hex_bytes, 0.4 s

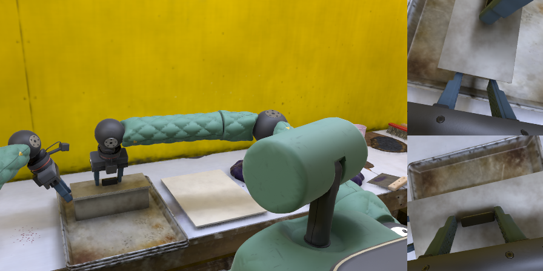R -298 553 1111, -16 91 37, 91 0 41, 62. L -417 581 1056, 45 87 20, 40 0 -91, 42. Base. Camera 682, 1 33 94, 100 -3 0

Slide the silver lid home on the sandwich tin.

80C80578D7EF7FC7F45027F080178D8008008009F4800800800
